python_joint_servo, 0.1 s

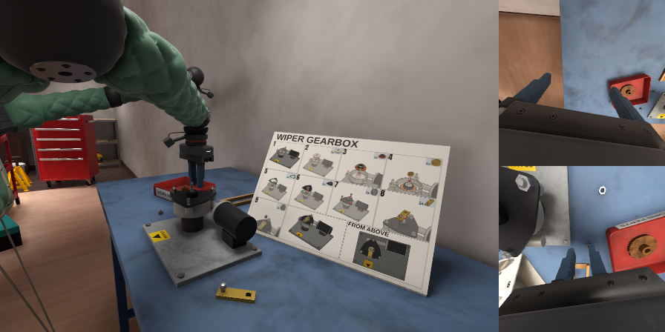R joints 112 45 -112 115 -79 78 42, 701 -171 959, -1 0 -100, -40 91 0, 25. L joints 106 48 -91 95 102 -100 49, 810 276 1123, 0 0 -100, 0 -100 0, 110. Torso joints 583. Camera 518 -903 1183, 44 87 -22, 90 -44 3
right.servo_j([1.946, 0.787, -1.952, 2.000, -1.379, 1.367, 0.726])
right.gripper.move(0.025)
left.servo_j([1.856, 0.834, -1.580, 1.663, 1.775, -1.748, 0.847])
left.gripper.move(0.110)
torso.move(0.583)

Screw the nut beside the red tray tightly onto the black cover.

right.servo_j([1.881, 0.737, -1.946, 1.953, -1.430, 1.336, 0.383])
left.servo_j([1.857, 0.835, -1.580, 1.665, 1.776, -1.749, 0.848])
